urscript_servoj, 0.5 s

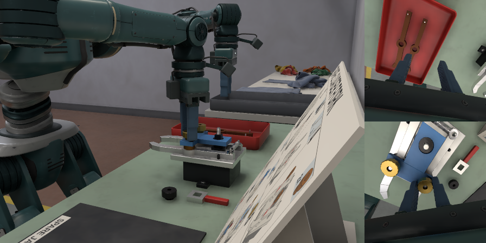R joints 90 21 -94 91 -90 86 -153, 464 -45 103, -1 0 -100, 68 -73 -1, 27. L joints 96 52 -93 103 -86 91 -121, 460 242 152, 0 0 -100, 14 -99 0, 51. Torso joints 423. Base. Camera 727 -672 294, -40 89 -24, 91 40 -2
servoj([1.5716, 0.3647, -1.6447, 1.5962, -1.5649, 1.4979, -2.6646]) # right
rq_move(192) # right
servoj([1.6699, 0.9122, -1.6175, 1.7985, -1.5055, 1.5874, -2.1205]) # left
rq_move(136) # left
set_torso([0.423])
set_base([0.000, 0.000, 0.0000])

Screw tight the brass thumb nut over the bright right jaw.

servoj([1.5676, 0.3674, -1.6396, 1.5992, -1.5695, 1.4980, -2.1319]) # right
rq_move(216) # right
